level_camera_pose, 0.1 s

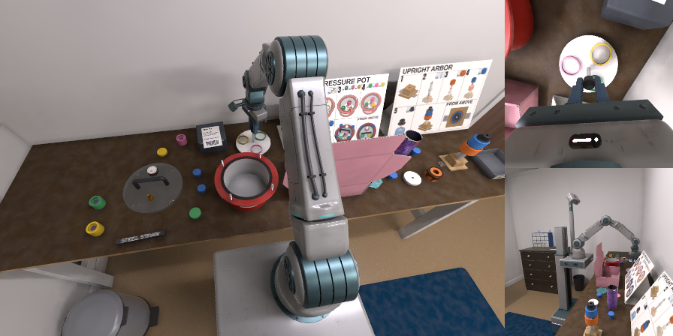R 7 654 657, -2 100 0, -52 -1 86, 21. Base. Head -9 54. Camera 760, 0 82 57, 100 0 0
R502664414498600500448499586021 B500500500 E500500

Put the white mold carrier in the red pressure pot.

R501652412498600501433499574000
